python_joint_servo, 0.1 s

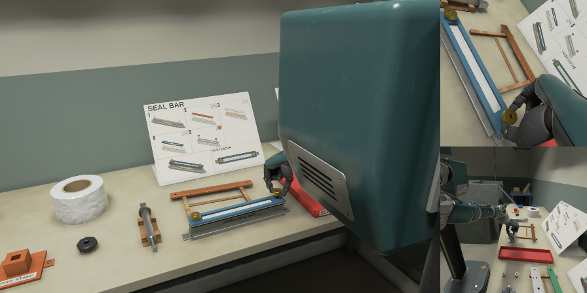R joints 66 54 -98 116 37 -44 48, 467 -81 77, -1 1 -100, 82 57 0, 11, tips 15 28 124, 15 63 126, 7 45 63, -10 41 57, -22 41 52. Torso joints 765. Camera -214 289 526, 89 -27 -37, -31 -95 -5
arm.servo_j([1.160, 0.935, -1.713, 2.032, 0.645, -0.762, 0.845])
arm.gripper.move(0.011)
arm.move_thumb(0.015, 0.028, 0.124)
arm.move_index(0.015, 0.063, 0.126)
arm.move_middle(0.007, 0.045, 0.063)
arm.move_ring(-0.010, 0.041, 0.057)
arm.move_little(-0.022, 0.041, 0.052)
torso.move(0.765)

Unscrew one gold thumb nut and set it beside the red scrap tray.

arm.servo_j([1.183, 0.947, -1.707, 2.052, 0.676, -0.777, 0.831])
arm.gripper.move(0.000)
arm.move_thumb(0.016, 0.037, 0.122)
arm.move_index(0.017, 0.053, 0.123)
arm.move_middle(0.006, 0.045, 0.063)
arm.move_little(-0.021, 0.041, 0.052)
